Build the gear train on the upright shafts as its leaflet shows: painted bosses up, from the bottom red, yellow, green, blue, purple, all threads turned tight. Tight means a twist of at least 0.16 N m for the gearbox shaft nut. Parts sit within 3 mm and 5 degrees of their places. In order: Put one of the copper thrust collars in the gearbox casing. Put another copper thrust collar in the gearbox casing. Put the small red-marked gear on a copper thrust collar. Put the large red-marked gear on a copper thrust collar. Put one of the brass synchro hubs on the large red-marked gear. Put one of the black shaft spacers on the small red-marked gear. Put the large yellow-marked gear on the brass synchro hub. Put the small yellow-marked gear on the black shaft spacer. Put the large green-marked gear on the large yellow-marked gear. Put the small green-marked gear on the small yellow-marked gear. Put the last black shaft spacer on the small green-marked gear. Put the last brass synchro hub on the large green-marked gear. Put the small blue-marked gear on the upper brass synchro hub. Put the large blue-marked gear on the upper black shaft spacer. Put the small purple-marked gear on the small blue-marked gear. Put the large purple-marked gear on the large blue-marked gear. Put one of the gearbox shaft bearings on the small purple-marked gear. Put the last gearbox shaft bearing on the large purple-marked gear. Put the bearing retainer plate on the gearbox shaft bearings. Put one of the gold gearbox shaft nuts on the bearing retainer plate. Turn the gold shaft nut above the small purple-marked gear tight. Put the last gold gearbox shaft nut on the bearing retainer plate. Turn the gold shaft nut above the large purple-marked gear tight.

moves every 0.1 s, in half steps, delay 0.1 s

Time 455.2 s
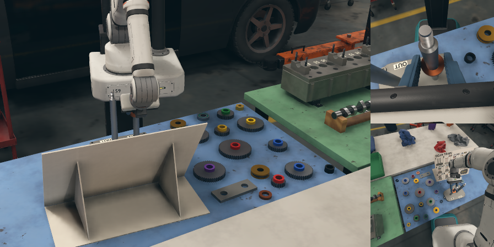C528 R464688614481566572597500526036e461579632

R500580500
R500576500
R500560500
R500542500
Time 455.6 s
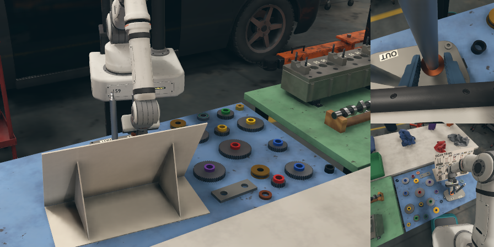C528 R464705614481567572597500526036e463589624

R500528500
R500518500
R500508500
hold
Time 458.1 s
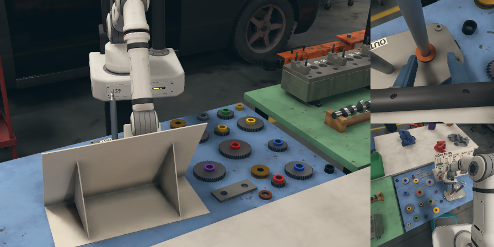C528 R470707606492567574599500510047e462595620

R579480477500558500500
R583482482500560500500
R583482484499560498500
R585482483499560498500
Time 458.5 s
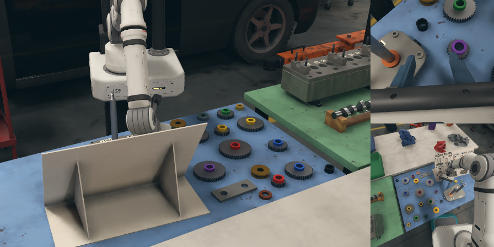C528 R486703601524567571595501468053e461594621

R590482484499560498500
R591484481500560500500
R591484477500560500500
R590486473499560498500
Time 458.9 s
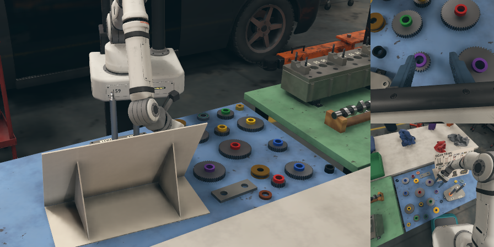C528 R505699597552567554572500430053e462589624

R591488468499560498500
R591492462500560500500
R588496455498560501500
R585500447498560501500
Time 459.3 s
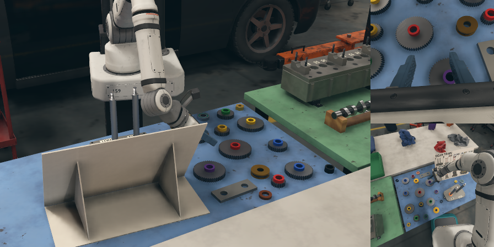C528 R525696590570566526534501406053e468584629

R584506437500560500500
R582514425500560500500
R575524412498558501500
R568532409498556501500
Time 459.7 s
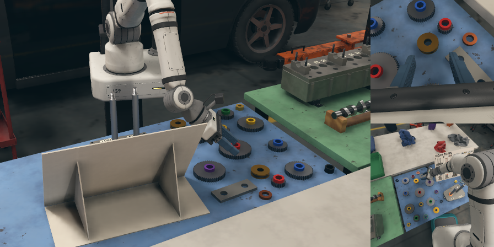C528 R544697576574567494491501400053e477585632

R554540418500548500500
R538542434498536501500
R524536454498526501500
R514528474498518501500
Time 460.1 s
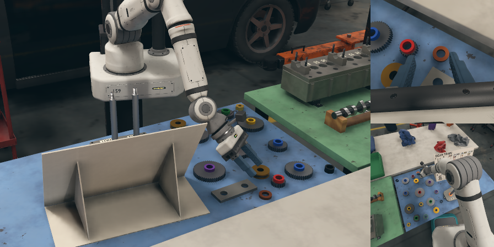C528 R556705558568567469458500409053e487595629

R507518489
hold
hold
hold
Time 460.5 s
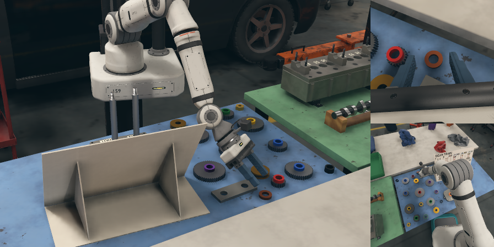C528 R558709555565567463451500413053e490599628

R509518495
R519536487
R521544486
R516538490
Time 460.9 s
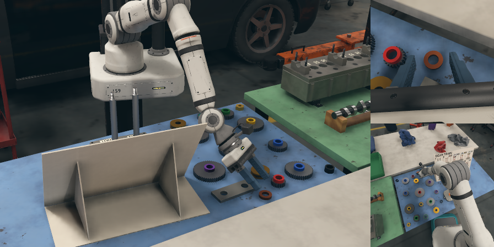C528 R560713553565567463451500413053e491603627

R511528494500502500500
R509518495
hold
R502500499
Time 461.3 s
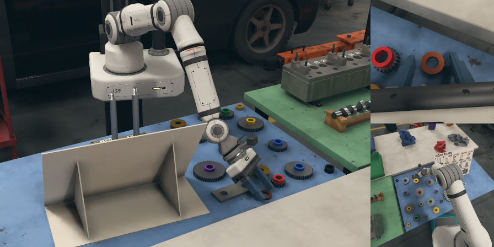C528 R563720552564567463450500413053e494609625

R500500500500500500467
hold
hold
hold
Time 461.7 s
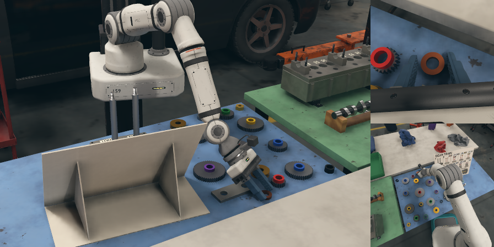C528 R563720552564567463450500413041e494610625

hold
hold
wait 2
R497482503
R492462507500498500500
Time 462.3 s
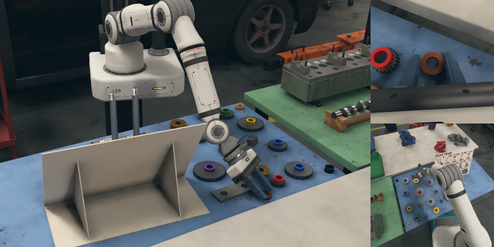C528 R563720552564567463450500413037e494610625

R476442521
R458432538500496500500
R439424551500494500500
R426426560502492499500
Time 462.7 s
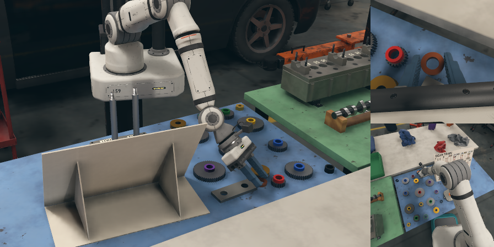C528 R558709556565567463451500413037e490598629

R416430563502492499500
R414434562501492502500
R410436557501490502500
R406436554502490499500
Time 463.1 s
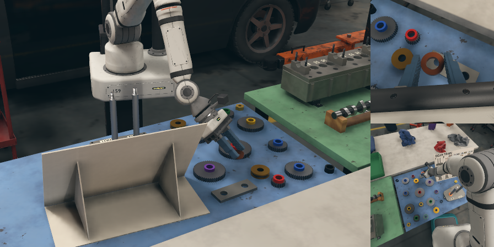C528 R540693569567567467456500410037e477579638

R405436548502490499500
R404436546500490500500
R401438543501490502500
R397438540501490502500
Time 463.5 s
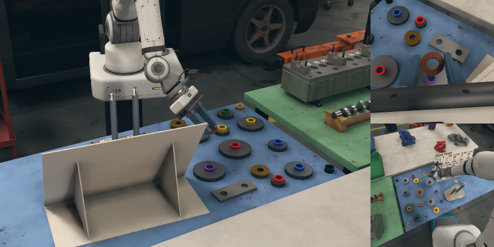C528 R520679579569567472462500407037e463565648

R396440536500490500500
R395442534502490499500
R392446531503490501500
R390448532501490502500
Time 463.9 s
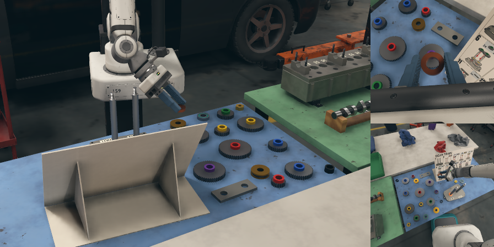C528 R497666587571566477469500405037e450556661

R388454533500490500500
R387460533500488500500
R385470536503488501500
R387482539503488501500
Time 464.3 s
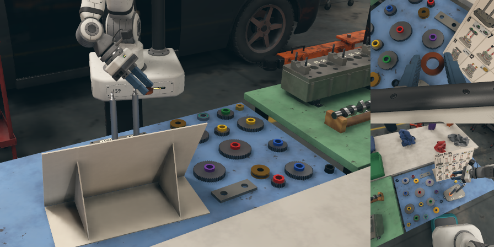C528 R473656594573566482476499403037e440552670

R402500541501488502500
R423516535501490502500
R455528524500492500500
R479532512
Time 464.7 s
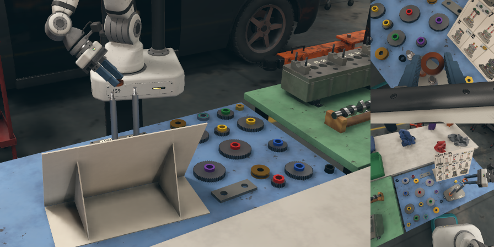C528 R452655602573567488484500401037e433552672

R493522505
hold
hold
hold
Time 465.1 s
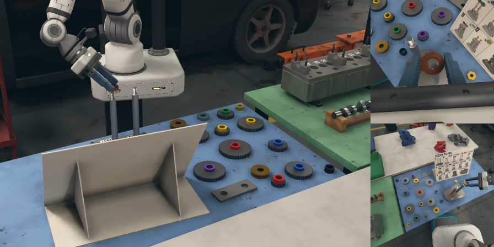C528 R449659603574567489486500401037e431553670

R499510498
R499520496
R499528498
R500532500
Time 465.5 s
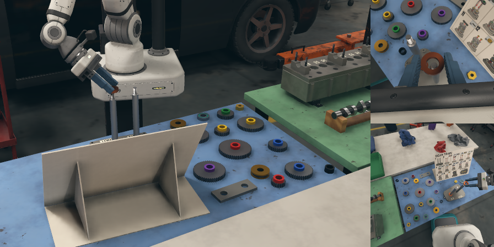C528 R449662603574567489486500401037e430554668

R500532500
R500534500
R500544500
R500556500
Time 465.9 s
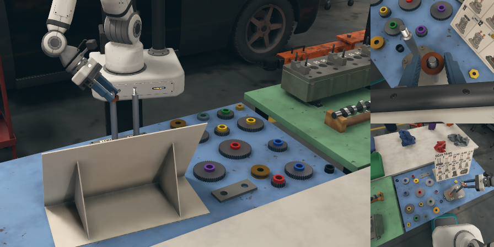C528 R449669603574567489486500401037e428557663

R498572501
R500582500
R500588500
R500590500
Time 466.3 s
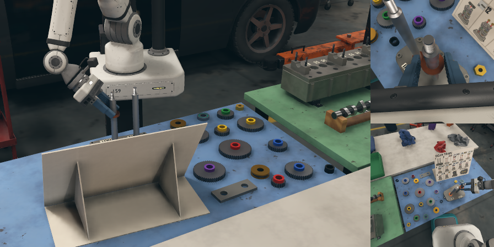C528 R449682603574567489486500401037e423564652

R498588501
R498584501
R500570500
R500552500
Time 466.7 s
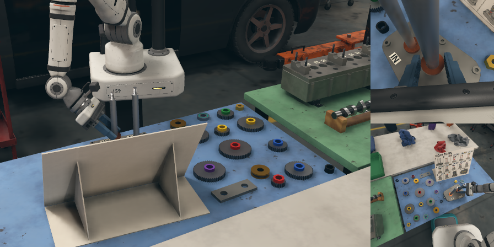C528 R449701603574567490486500401037e418577638

R500534500
R500522500
hold
hold
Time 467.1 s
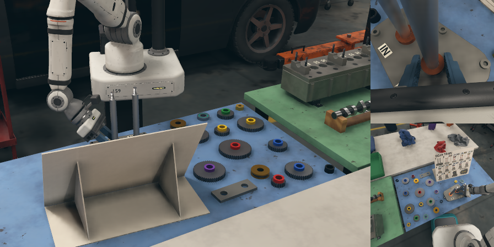C528 R449712603574567489486500401037e415583633

hold
R500500500
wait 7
R500500500500500500510
hold
hold
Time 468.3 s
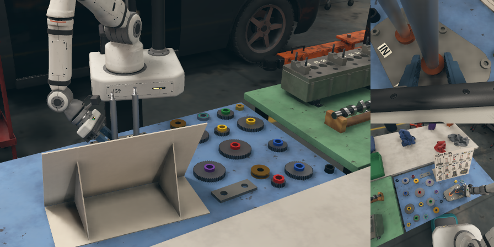C528 R449712603574567489486500401037e415583633

hold
hold
hold
R486490503
R470474506
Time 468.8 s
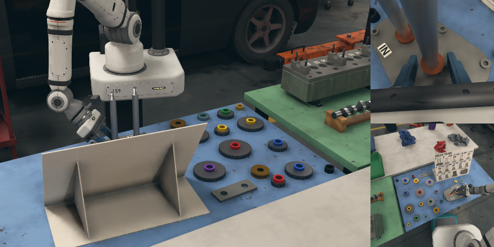C528 R449712603574567490486500401047e415583633

R463444511
R464418513
R470396512
R479382512
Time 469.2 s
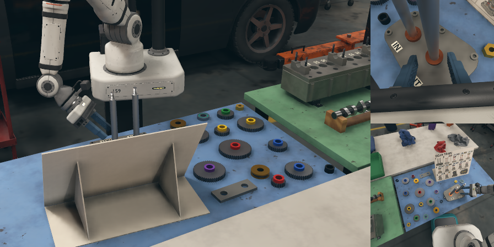C528 R441698605573567489486500401047e414575642

R491376505
R501376497
R516378486
R534386477
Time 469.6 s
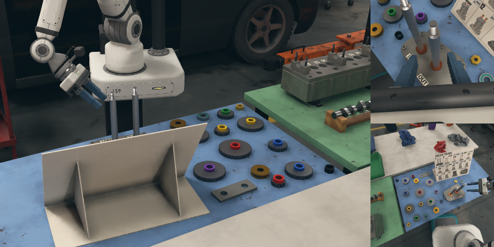C528 R440671605573567489485500401047e422559660

R560406464
R578430451
R597462443
R609488443500502500500
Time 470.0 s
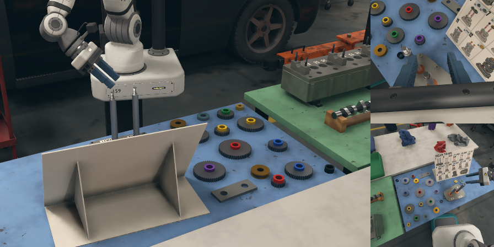C528 R454653597573567489486500401047e432553670

R614508445
R616522451
R615532454
R614540456499500498500
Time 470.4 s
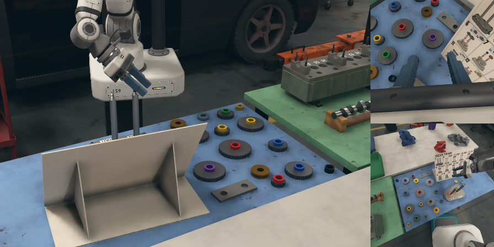C528 R478655586573568489485500401047e441554664

R613544461
R613548465
R612552469
R613554471
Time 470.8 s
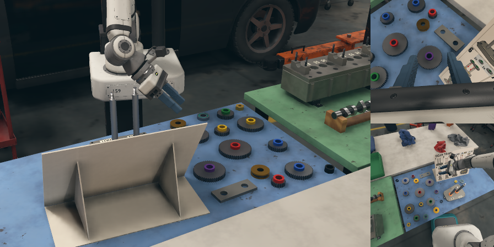C528 R503665578573567490486500401047e450560653

R613556473499500498500
R612558476
R612560480
R612560482
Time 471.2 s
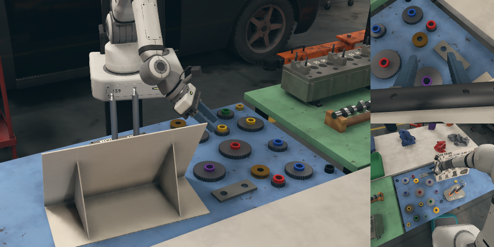C528 R527677573573567490486501401047e463569642

R611562485
R609564485500498500500
R606568488
R600570490
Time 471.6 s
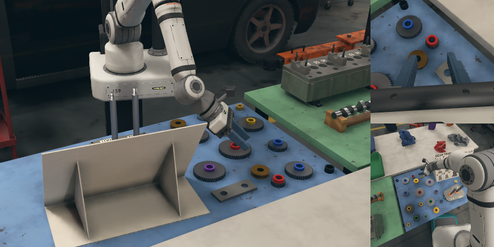C528 R551690570573567491487501401047e478582635

R581562495497500499500
R558552497
R537542498
R523532498
